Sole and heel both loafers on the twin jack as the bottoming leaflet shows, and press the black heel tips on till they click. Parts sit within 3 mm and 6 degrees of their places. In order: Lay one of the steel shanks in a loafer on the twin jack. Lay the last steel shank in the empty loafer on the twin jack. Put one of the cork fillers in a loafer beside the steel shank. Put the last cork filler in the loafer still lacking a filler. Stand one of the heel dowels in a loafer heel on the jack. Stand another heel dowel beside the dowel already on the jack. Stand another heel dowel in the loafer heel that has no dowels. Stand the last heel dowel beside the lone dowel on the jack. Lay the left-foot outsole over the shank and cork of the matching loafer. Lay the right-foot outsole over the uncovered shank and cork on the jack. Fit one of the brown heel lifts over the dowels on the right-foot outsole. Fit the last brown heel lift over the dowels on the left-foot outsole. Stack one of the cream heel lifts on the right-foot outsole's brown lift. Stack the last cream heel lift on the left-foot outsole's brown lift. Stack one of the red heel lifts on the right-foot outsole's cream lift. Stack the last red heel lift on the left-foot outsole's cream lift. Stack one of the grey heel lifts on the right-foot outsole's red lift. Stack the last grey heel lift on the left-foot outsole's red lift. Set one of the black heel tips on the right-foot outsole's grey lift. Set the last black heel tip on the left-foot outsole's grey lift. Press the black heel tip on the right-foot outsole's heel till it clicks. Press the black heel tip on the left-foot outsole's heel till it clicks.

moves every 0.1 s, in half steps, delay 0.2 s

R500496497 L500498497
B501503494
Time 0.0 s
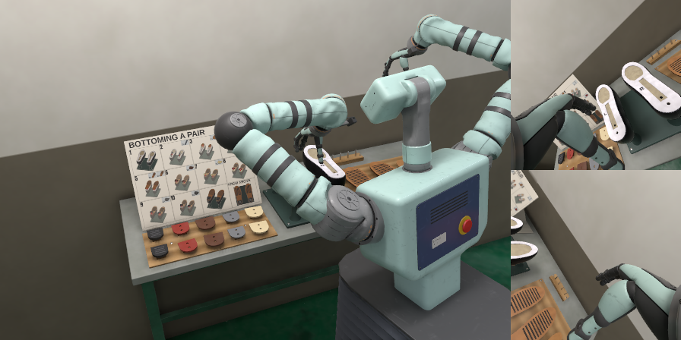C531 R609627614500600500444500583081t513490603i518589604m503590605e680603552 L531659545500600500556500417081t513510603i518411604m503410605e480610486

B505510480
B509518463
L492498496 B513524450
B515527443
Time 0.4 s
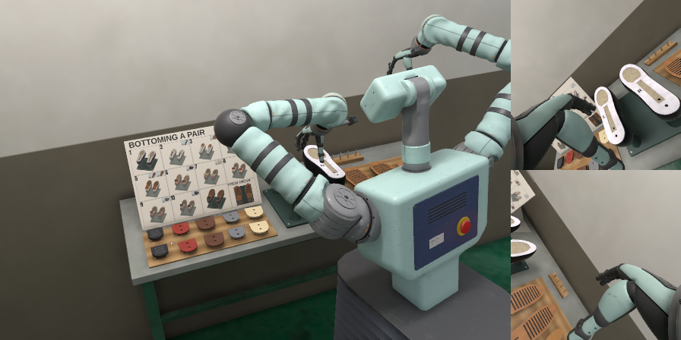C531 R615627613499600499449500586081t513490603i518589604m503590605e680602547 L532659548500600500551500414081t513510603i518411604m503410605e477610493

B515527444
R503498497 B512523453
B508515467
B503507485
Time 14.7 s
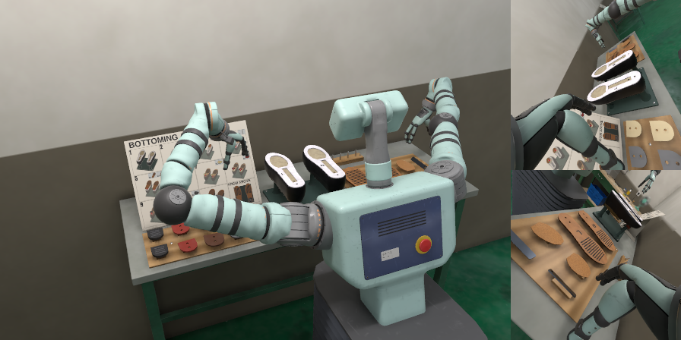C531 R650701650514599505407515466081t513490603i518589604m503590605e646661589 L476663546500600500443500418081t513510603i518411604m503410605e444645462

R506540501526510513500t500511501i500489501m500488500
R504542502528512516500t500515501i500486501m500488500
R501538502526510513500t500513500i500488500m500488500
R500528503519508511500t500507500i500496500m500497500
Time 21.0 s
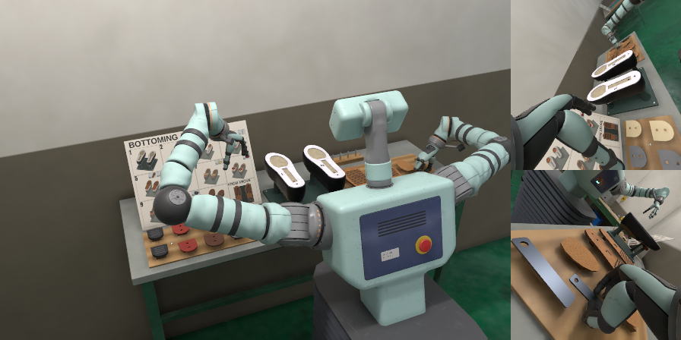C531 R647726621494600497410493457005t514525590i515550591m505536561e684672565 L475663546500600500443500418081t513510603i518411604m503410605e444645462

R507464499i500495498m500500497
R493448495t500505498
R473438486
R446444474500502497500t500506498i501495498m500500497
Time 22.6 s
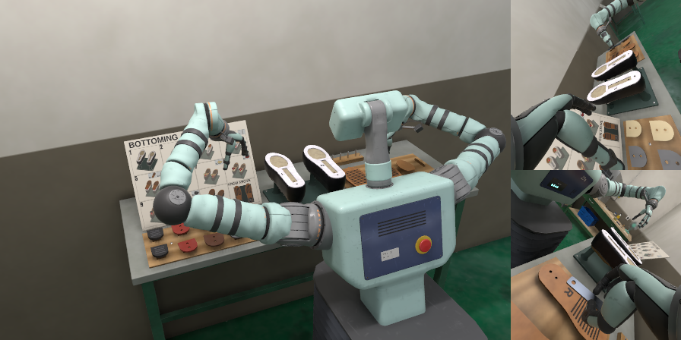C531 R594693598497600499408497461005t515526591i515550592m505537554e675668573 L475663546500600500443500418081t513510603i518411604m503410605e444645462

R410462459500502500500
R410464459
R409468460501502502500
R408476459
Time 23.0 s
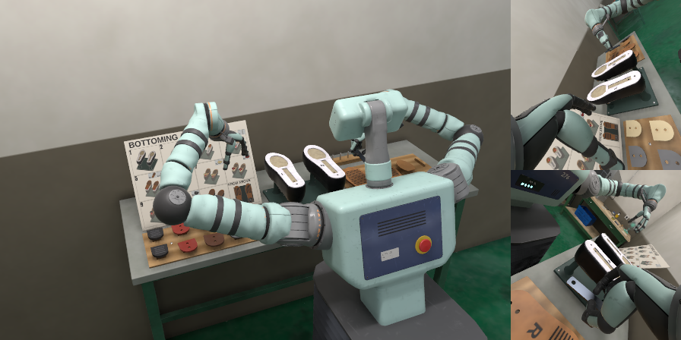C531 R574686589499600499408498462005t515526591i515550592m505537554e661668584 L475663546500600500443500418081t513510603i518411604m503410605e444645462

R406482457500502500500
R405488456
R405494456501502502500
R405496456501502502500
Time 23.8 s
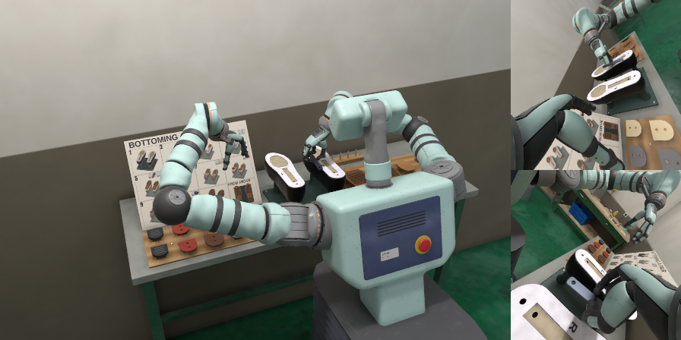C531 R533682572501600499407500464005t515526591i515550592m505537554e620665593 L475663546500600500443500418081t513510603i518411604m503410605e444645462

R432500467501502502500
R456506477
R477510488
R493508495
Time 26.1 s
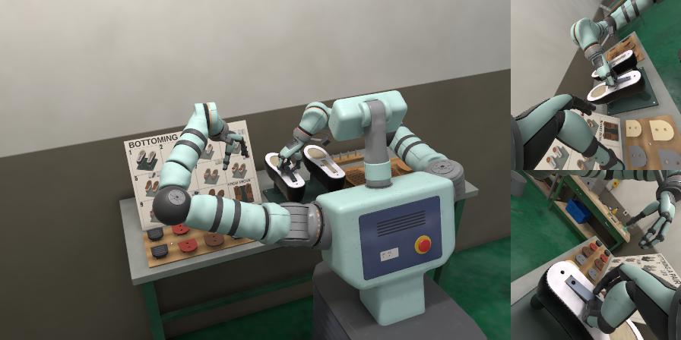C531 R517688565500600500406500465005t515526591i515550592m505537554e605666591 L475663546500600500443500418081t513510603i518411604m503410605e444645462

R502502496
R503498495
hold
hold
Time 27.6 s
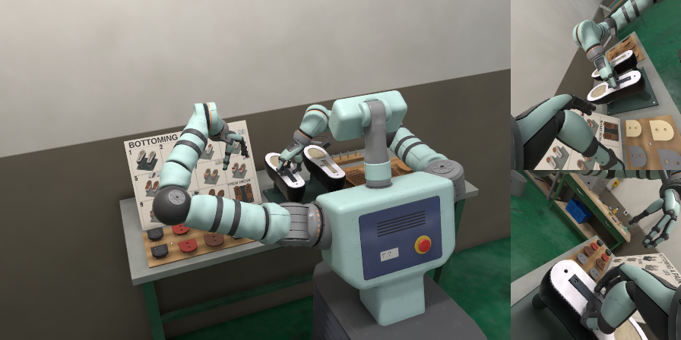C531 R517689565500600500406500465010t515523591i515555592m505536559e605667591 L475663546500600500443500418081t513510603i518411604m503410605e444645462

R499498498
R502498499
R507498499501500502500i500499500
R511498501
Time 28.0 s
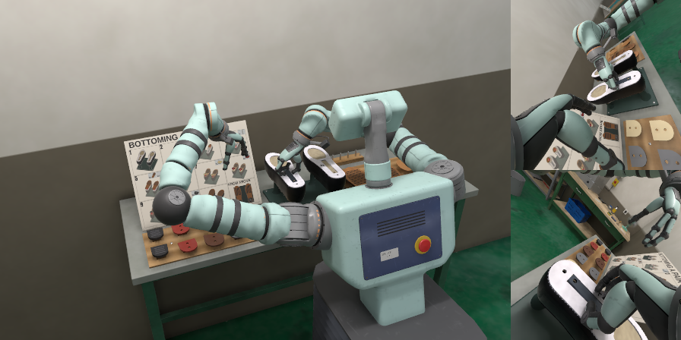C531 R516689565500600500406500466010t514523591i514556592m505536562e605667591 L475663546500600500443500418081t513510603i518411604m503410605e444645462

R513496503
R513496503
hold
hold
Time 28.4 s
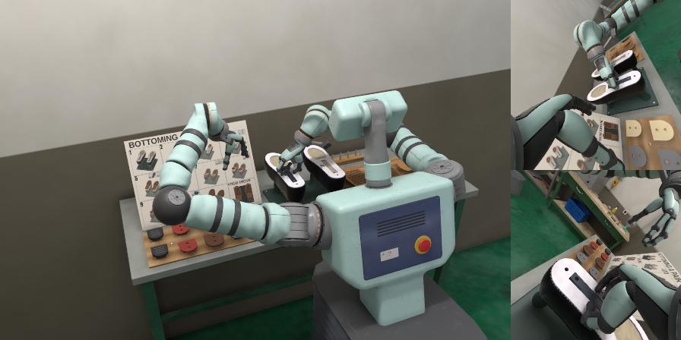C531 R518689565500600500406500466010t514523591i514555592m505536562e607667591 L475663546500600500443500418081t513510603i518411604m503410605e444645462

hold
hold
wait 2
R510474500t499496500i499504500
R521454504
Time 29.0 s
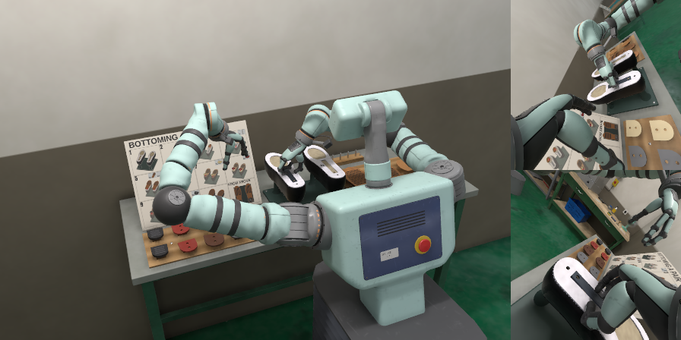C531 R518689565500600500406500466010t514523591i514555592m505536562e607667591 L475663546500600500443500418081t513510603i518411604m503410605e444645462

R551462513
R582480521
R597490527
R601496529
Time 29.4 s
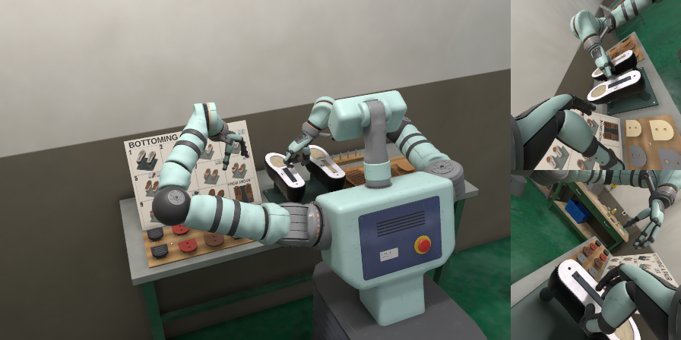C531 R528682568499600501406500466015t514520591i514559592m505536562e616665593 L475663546500600500443500418081t513510603i518411604m503410605e444645462

R601498529499500498500
R599498528
R601498526e593514481
R602500528
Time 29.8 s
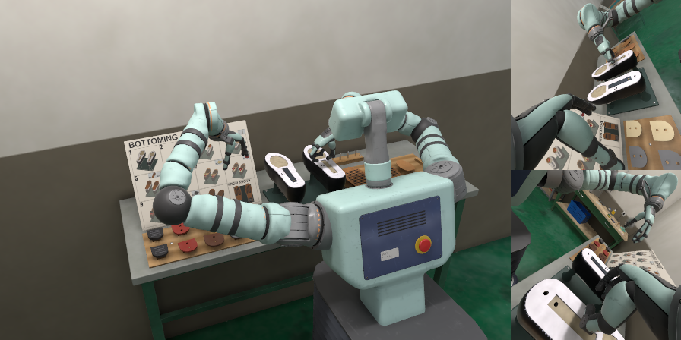C531 R550682575499600501406499466016t514520591i514559592m505536562e638667592 L475663546500600500443500418081t513510603i518411604m503410605e445645462

R602506528
R601512529
R599516528
R597520527
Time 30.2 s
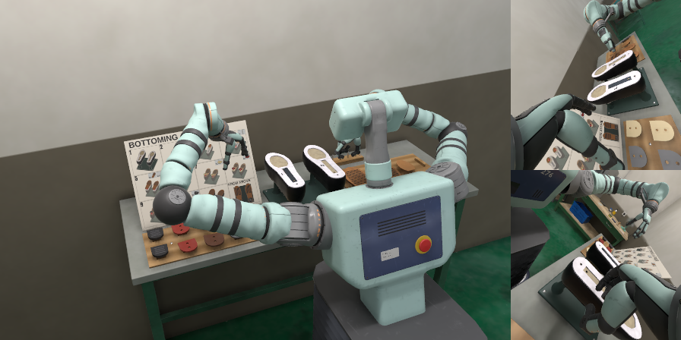C531 R572684581499600500406499466016t513520591i514559592m505536562e660668584 L475663546500600500443500418081t513510603i518411604m503410605e445645462

R597524527
R597528527
R597528527
R598528526
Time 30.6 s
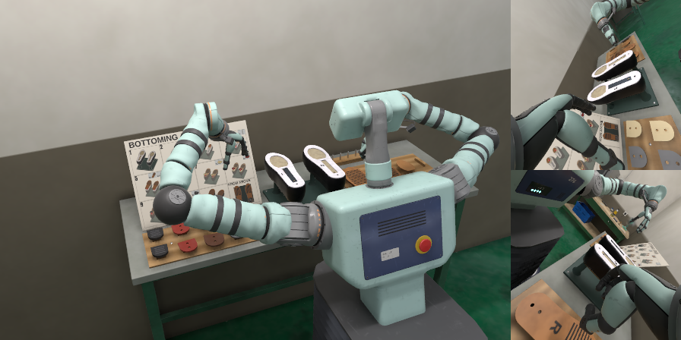C531 R593689587499600500406499466016t513520591i514559592m505536562e678666570 L475663546500600500443500418081t513510603i518411604m503410605e444645462

R597528525
R595528526
R597528527
R598526526
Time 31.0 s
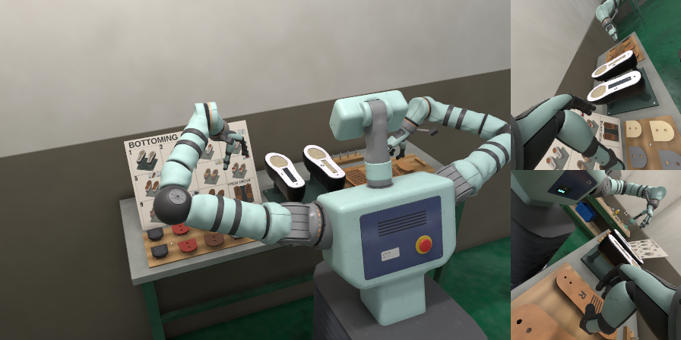C531 R613696594499600500406499466016t513520591i514559592m505536562e688654555 L476663546500600500443500418081t513510603i518411604m503410605e444645462

R597526525
R597528525
R597528525
R600528525
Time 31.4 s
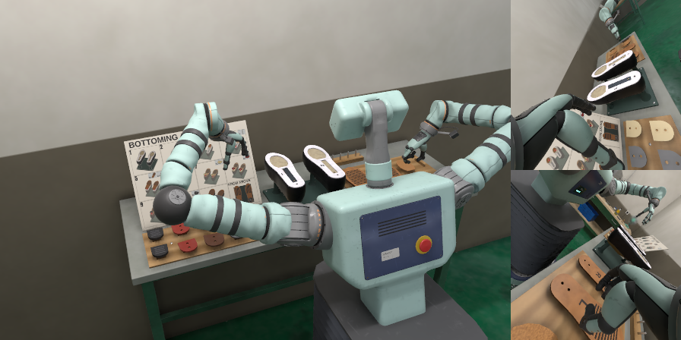C531 R634702600499600500406499466016t513520591i514559592m505536562e687641547 L475663546500600500443500418081t513510603i518411604m503410605e444645462

R597528525
R593528523
R582530519
R564532515
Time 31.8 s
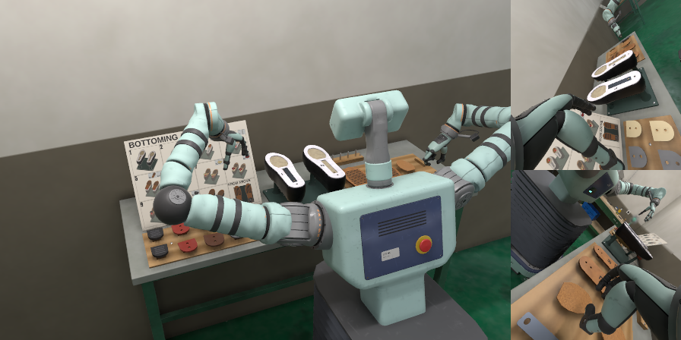C531 R654708606499600500406499466016t513520591i514559592m505536562e687644548 L476663546500600500443500418081t513510603i518411604m503410605e444645462

R538532508
R514528501
R503514497
R499502496
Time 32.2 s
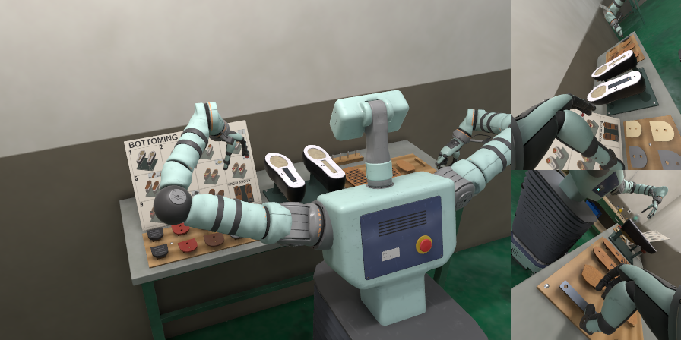C531 R664716608499600500406499466016t513520591i514559592m505536562e689650550 L476663546500600500443500418081t513510603i518411604m503410605e444645462

hold
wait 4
R497496497
hold
R499498496
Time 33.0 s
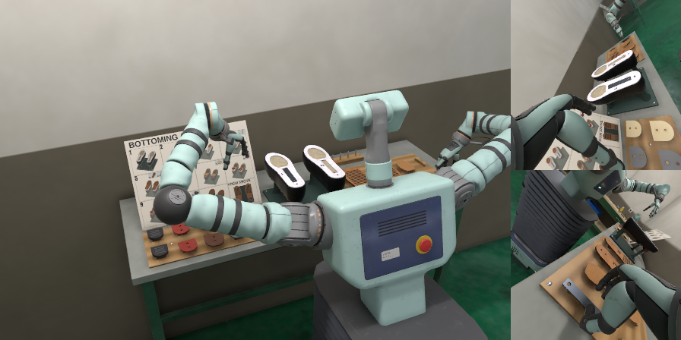C531 R663716608500600500406500466016t513520591i514559592m505536562e689650550 L476663546500600500443500418081t513510603i518411604m503410605e444645462

hold
hold
hold
hold
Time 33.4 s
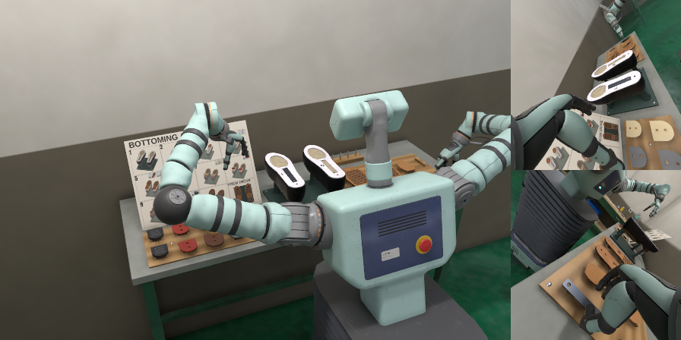C531 R663716608500600500406500466016t513520591i514559592m505536562e689650550 L476663546500600500443500418081t513510603i518411604m503410605e444645462

hold
R499512496
R498528494
R498528494
R499520496
R500510497
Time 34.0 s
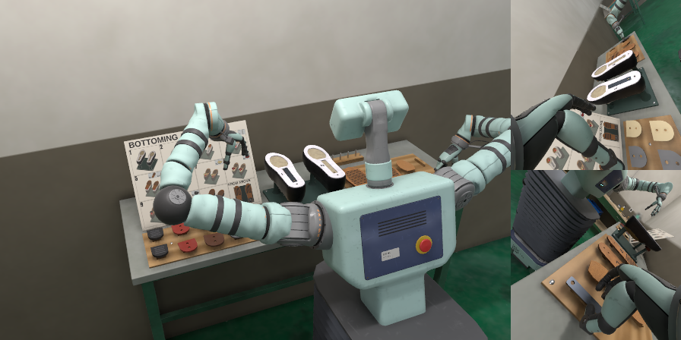C531 R663721608500600500406500466016t513520591i514559592m505536562e690653551 L476663546500600500443500418081t513510603i518411604m503410605e444645462

hold
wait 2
Rt501505500i501495500
hold
Ri501495500
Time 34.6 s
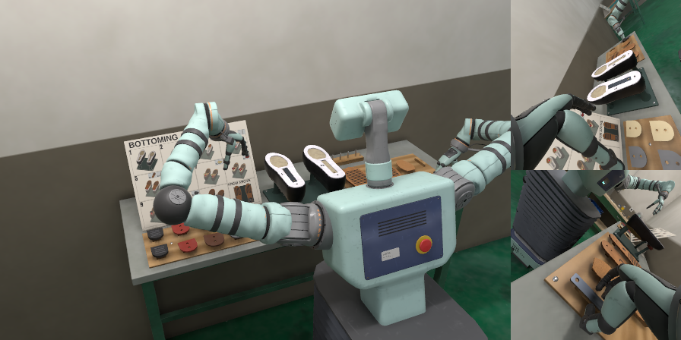C531 R663723608500600500406500466015t514520591i514559592m505536562e690654551 L476663546500600500443500418081t513510603i518411604m503410605e444645462

Ri500495500
Rt500501500i500495500
Rt500502500i500495500
Rt500503500i501495500
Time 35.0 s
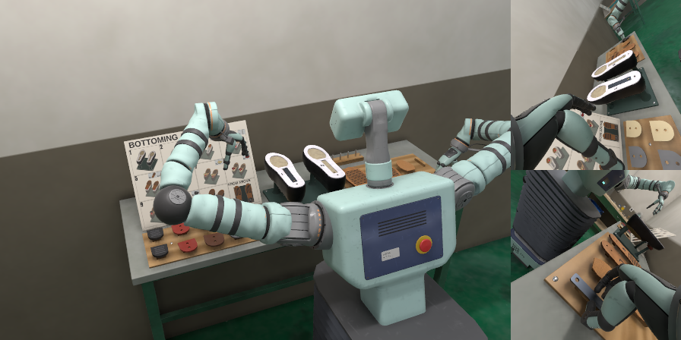C531 R663723608500600500406500466007t514525591i515553592m505536562e690654551 L476663546500600500443500418081t513510603i518411604m503410605e444645462

Rt500502500i500499500
Rt500501498i500497498
Rt501503497i501496497m500500498
R495486497m500500497
R488464494t501505498i501495498
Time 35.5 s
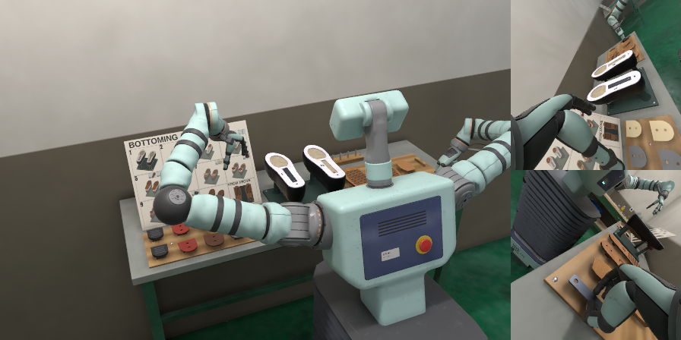C531 R663723608500600500406500466005t514525591i515550592m505536562e690654551 L476663546500600500443500418081t513510603i518411604m503410605e444645462

R469452487t500505498i501494497m500500497
R438454478t500506498i501493497m500500497
R417456474
R409460473500500500500t500508497i501492496m500500497
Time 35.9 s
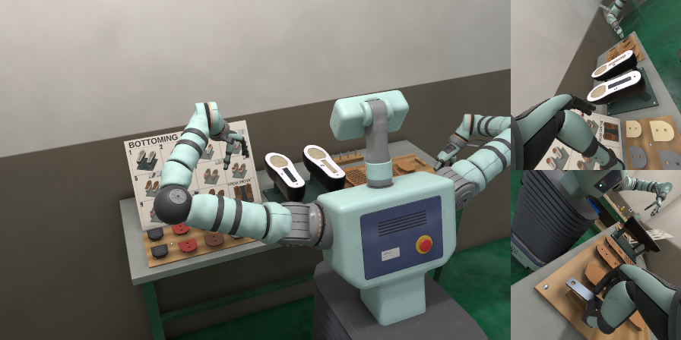C531 R658716606500600500406500466005t515525590i515549592m505536559e688647549 L476663546500600500443500418081t513510603i518411604m503410605e444645462

R408462472
R408462472
R409462473m500500498
R409462473
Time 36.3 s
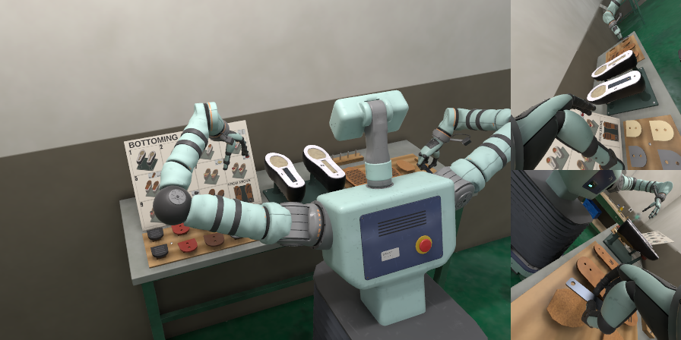C531 R638708601501600500406501466005t515525591i515549592m505536555e687643548 L475663546500600500443500418081t513510603i518411604m503410605e444645462

R408462472e506564533
R409462473m500501499e498572545
R408462472
R408462472
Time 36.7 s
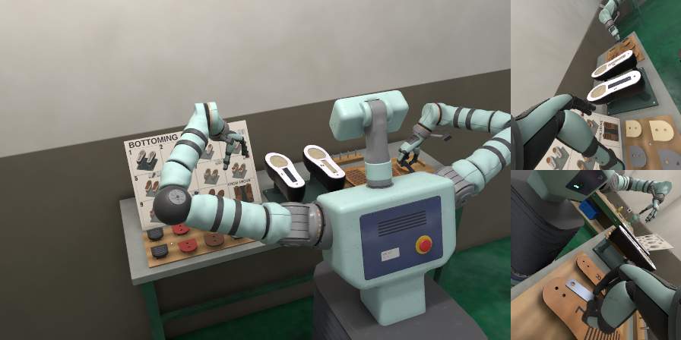C531 R618701595501600500406501466005t514525591i515549592m505536554e688655555 L476663546500600500443500418081t513510603i518411604m503410605e444645462

R409462473
R409462473
R408462472
R408464472
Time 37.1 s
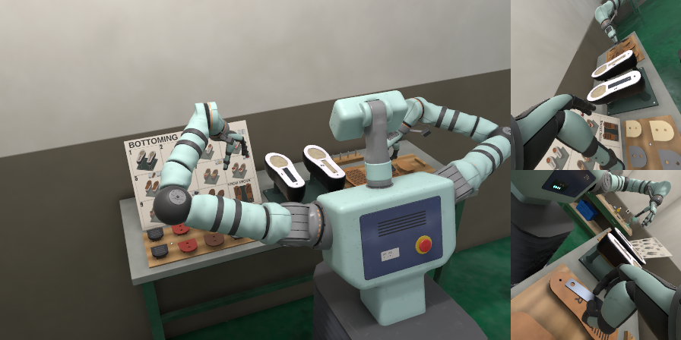C531 R598693590501600500406501466006t514525591i515549592m505537553e679666569 L476663546500600500443500418081t513510603i518411604m503410605e444645462

R408464472
R406466473
R406472473
R406480473
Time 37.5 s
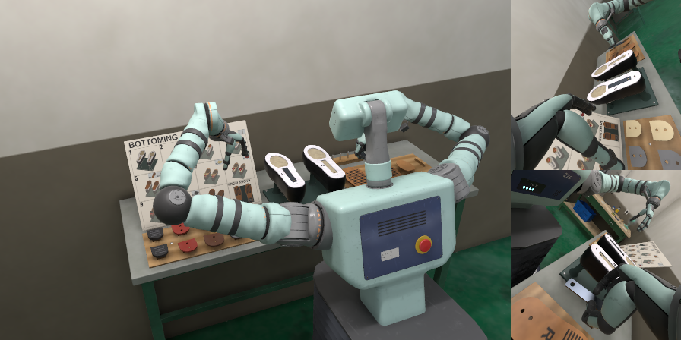C531 R577685584501600500406501466006t514525591i515549592m505537553e661668583 L475663546500600500443500418081t513510603i518411604m503410605e444645462

R412486474
R421492476
R442500482
R468510490
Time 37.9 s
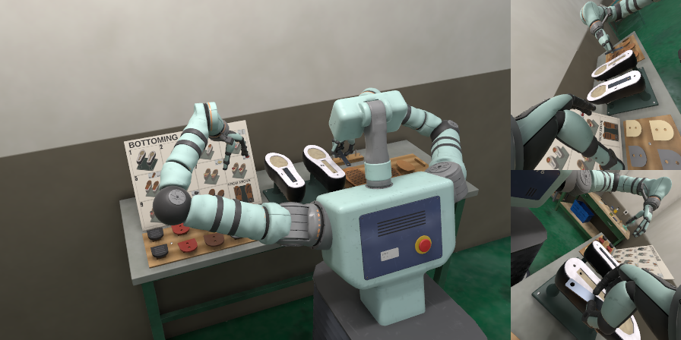C531 R557682579501600500406501466006t514525591i515549592m505537553e642667591 L475663546500600500443500418081t513510603i518411604m503410605e444645462

R488512494
hold
hold
hold
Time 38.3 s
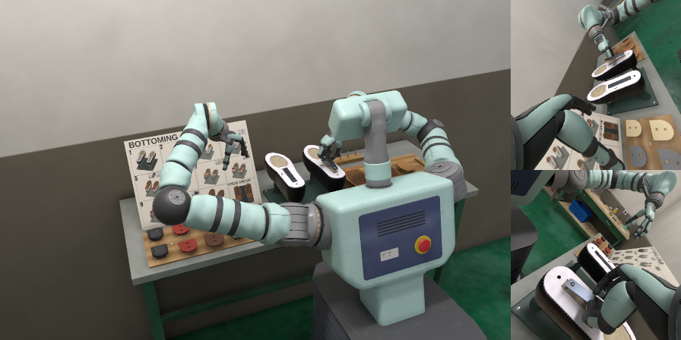C531 R550684577501600500406501466006t514525591i515549592m505537553e638668592 L475663546500600500443500418081t513510603i518411604m503410605e444645462

hold
hold
R503498500
hold
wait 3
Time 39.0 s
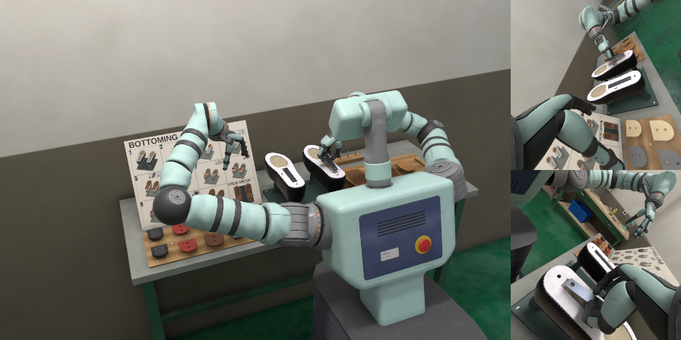C531 R551684577500600500406500466006t514525591i515549592m505537553e638668592 L475663546500600500443500418081t513510603i518411604m503410605e444645462

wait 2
R502506499493500498500
R500516500486500496500
R500518500489500496500
R503514500
R503510497
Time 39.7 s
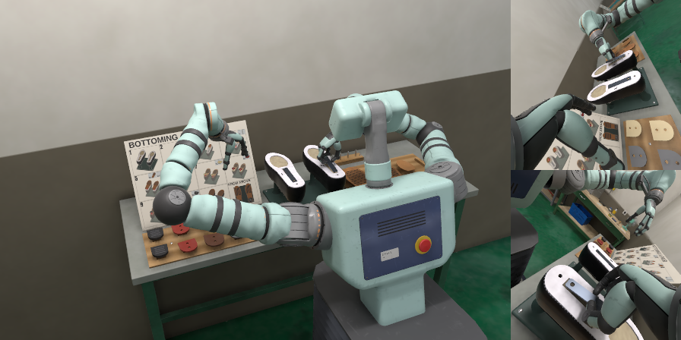C531 R550687577503600493406500466006t514525591i515549592m505537553e637671592 L475663546500600500443500418081t513510603i518411604m503410605e444645462

R503506497
R503502495
hold
hold
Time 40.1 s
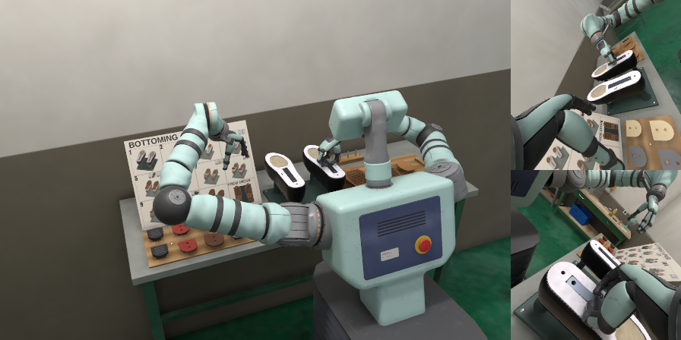C531 R550689577503600493406500466006t514525591i515549592m505537553e638672592 L475663546500600500443500418081t513510603i518411604m503410605e445645462

Rt501506497i501495497
Rt500502499i500498499
Rt500499500i500501500
Rt500498500
Rt500497500i500502500
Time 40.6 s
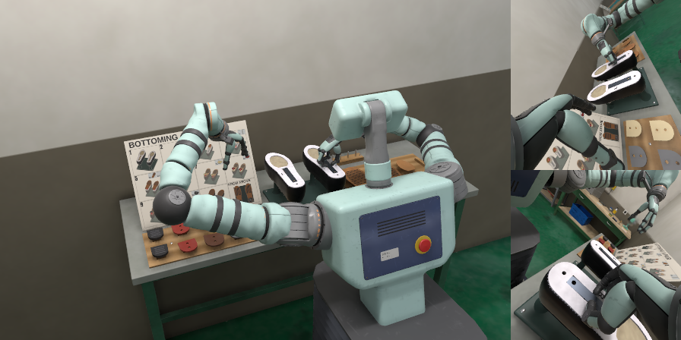C531 R550689577503600493406500466006t514525591i515549592m505537553e638672592 L475663546500600500443500418081t513510603i518411604m503410605e444645462

Rt500497500i499506500m500499503
Rt500500499m500500505
R503498497t500501500m500500505
Ri500501500m500500505
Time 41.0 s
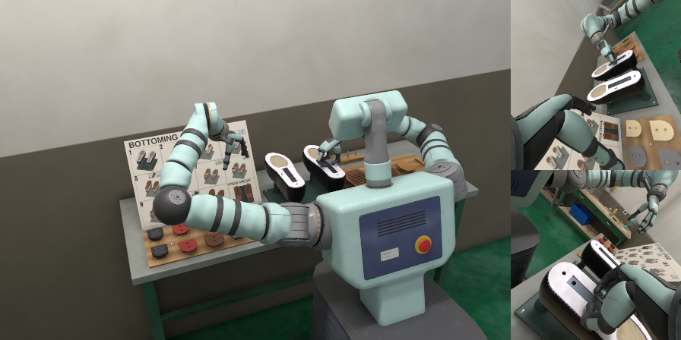C531 R550689577503600493406500466011t514522591i515554592m505537556e638672592 L475663546500600500443500418081t513510603i518411604m503410605e444645462

R500498500t500501500m500500504
R498498501m500500503
Rm500500502
hold
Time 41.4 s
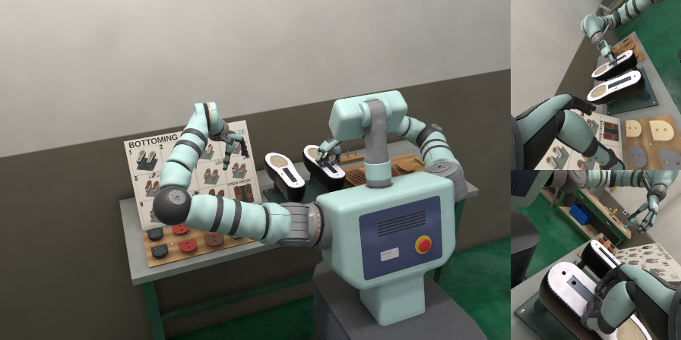C531 R550689577503600493406500466010t514523591i515555592m505537561e638672592 L475663546500600500443500418081t513510603i518411604m503410605e444645462

R506498501
R511498501
R511498501
R511498501
hold
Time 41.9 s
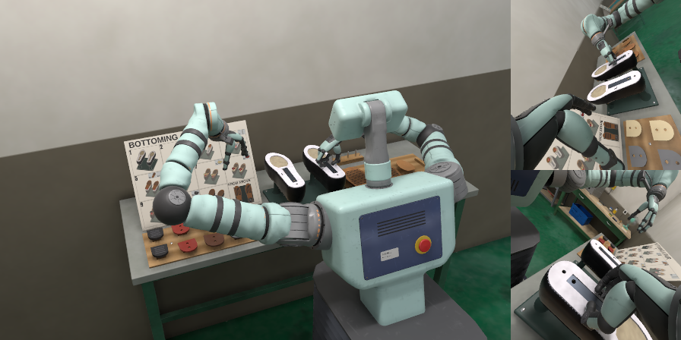C531 R551689577503600493406500466010t514524590i515555592m505537562e639672592 L475663546500600500443500418081t513510603i518411604m503410605e444645462

hold
hold
Ri500500499
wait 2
R492478496t500498500i500502500
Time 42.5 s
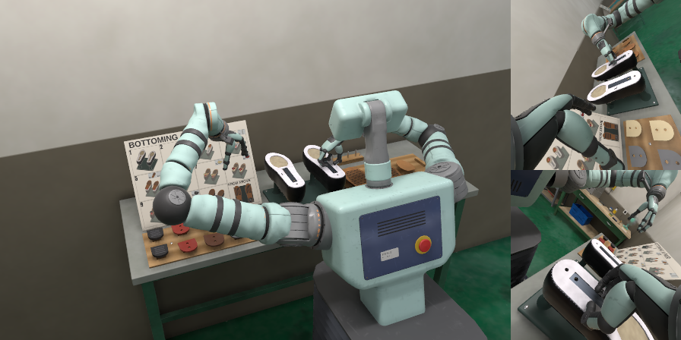C531 R552689577503600493406500466010t514524590i515555591m505537562e640672592 L475663546500600500443500418081t513510603i518411604m503410605e444645462

R475460492501500502500
R443470484504500502500
R416488478504500502500
R401496477505500503500
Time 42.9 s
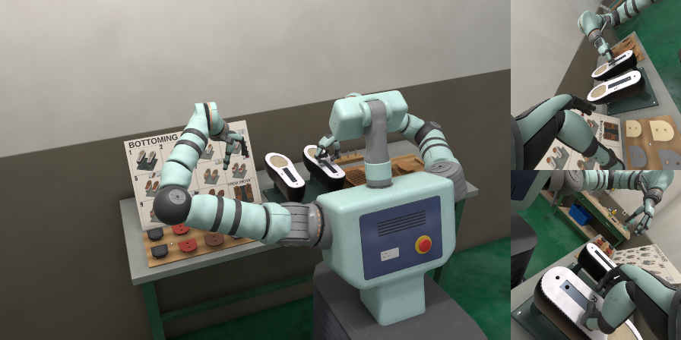C531 R546684576503600494406500466012t514522590i515557591m505537562e632669593 L475663546500600500443500418081t513510603i518411604m503410605e444645462

R400498475505500503500
R409498476505500503500
R424500479507500505500
R449508485
